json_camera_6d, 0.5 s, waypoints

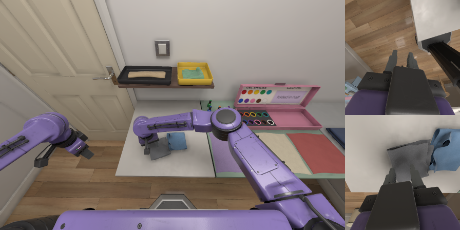R -115 178 673, 9 62 78, 94 -30 13, 41. L -380 170 510, -1 64 76, 87 38 -32, 30. Base. Head 0 50. Camera 682, 0 -64 -77
{"right": {"position": [-0.115, 0.178, 0.673], "rotation": [-0.320, -0.726, 0.609, 0.943, -0.304, 0.134], "gripper": 0.041}, "left": {"position": [-0.380, 0.170, 0.510], "rotation": [0.497, -0.661, 0.562, 0.868, 0.384, -0.316], "gripper": 0.030}, "base": [0.000, 0.000, 0.000], "head": [-0.001, 0.872]}

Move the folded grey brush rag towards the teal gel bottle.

{"right": {"position": [-0.133, 0.209, 0.694], "rotation": [-0.321, -0.727, 0.607, 0.943, -0.302, 0.137], "gripper": 0.041}, "left": {"position": [-0.379, 0.170, 0.511], "rotation": [0.497, -0.661, 0.562, 0.868, 0.384, -0.316], "gripper": 0.030}, "base": [0.000, 0.000, 0.000], "head": [-0.002, 0.871]}
